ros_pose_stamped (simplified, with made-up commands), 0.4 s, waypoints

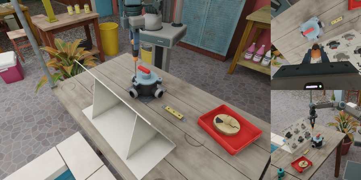R 679 253 291, 0 0 -100, 58 81 0, 30. Camera 1201 613 581, -63 -44 -65, -55 83 -3
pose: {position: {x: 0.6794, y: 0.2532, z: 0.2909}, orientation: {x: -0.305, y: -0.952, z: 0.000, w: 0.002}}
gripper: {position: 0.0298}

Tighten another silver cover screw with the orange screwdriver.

pose: {position: {x: 0.6790, y: 0.2529, z: 0.2879}, orientation: {x: -0.273, y: -0.962, z: 0.001, w: 0.002}}
gripper: {position: 0.0201}
